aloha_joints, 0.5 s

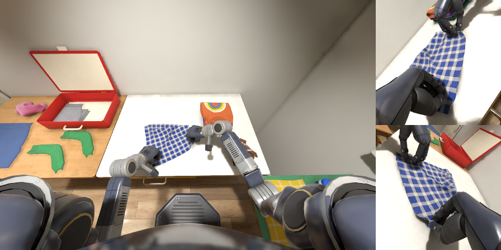R joints 34 21 -58 85 51 -66 -51, 454 -20 775, 4 12 -99, 35 93 12, 0, tips 15 37 122, 22 48 125, 5 47 125, -12 47 122, -28 48 109. L joints -8 -24 10 118 20 -59 -26, 343 173 773, 3 -1 -100, -93 36 -3, 0, tips 16 -45 120, 21 -58 123, 4 -61 123, -12 -63 121, -28 -65 109. Torso joints 579. Base. Head 0 54. Camera 103 0 1430, 58 0 -81, 0 -100 0
[-0.147, -0.423, 0.181, 2.065, 0.347, -1.027, -0.447, 0.00, 0.016, -0.045, 0.120, 0.021, -0.058, 0.123, 0.004, -0.061, 0.123, -0.012, -0.063, 0.121, -0.028, -0.065, 0.109, 0.600, 0.364, -1.009, 1.483, 0.884, -1.153, -0.891, 0.00, 0.015, 0.037, 0.122, 0.022, 0.048, 0.125, 0.005, 0.047, 0.125, -0.012, 0.047, 0.122, -0.028, 0.048, 0.109, 0.579, 0.000, 0.000, 0.000, 0.001, 0.950]

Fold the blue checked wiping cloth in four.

[-0.147, -0.418, 0.182, 2.057, 0.360, -1.013, -0.453, 0.00, 0.015, -0.042, 0.124, 0.021, -0.056, 0.125, 0.004, -0.054, 0.125, -0.012, -0.053, 0.121, -0.028, -0.055, 0.109, 0.597, 0.366, -1.008, 1.476, 0.886, -1.151, -0.892, 0.00, 0.019, 0.064, 0.107, 0.019, 0.027, 0.115, 0.005, 0.036, 0.119, -0.012, 0.047, 0.122, -0.028, 0.048, 0.109, 0.579, 0.000, 0.000, 0.000, 0.003, 0.950]
